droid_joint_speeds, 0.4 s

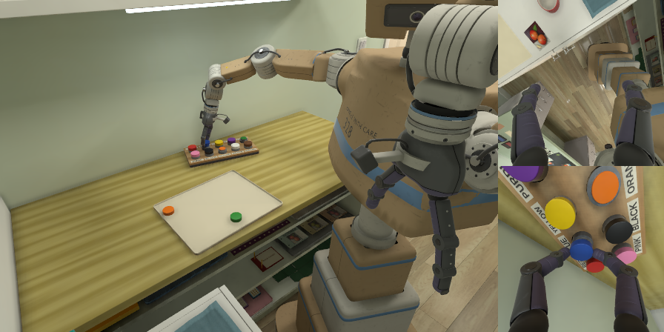R joints 93 54 -126 44 -51 20 21, 465 -629 61, 24 -9 -97, 35 94 0, 33, tips 0 -25 146, 0 25 146. L joints 11 147 22 131 -59 60 -114, 225 341 370, 0 0 -100, 0 -100 0, 126, tips 0 75 146, 0 -74 147. Torso joints 545. Base. Camera 465 595 661, -13 -84 -52, -98 17 -3

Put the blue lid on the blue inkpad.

[-0.05, -0.04, 0.00, -0.06, 0.03, 0.03, 0.01, 0.85, 0.000, -0.006, 0.001, 0.000, 0.011, 0.003, 0.00, 0.00, 0.00, 0.00, 0.00, 0.00, 0.00, 0.00, 0.000, 0.000, 0.000, 0.000, 0.000, 0.000, 0.000, 0.000, 0.000, 0.000]
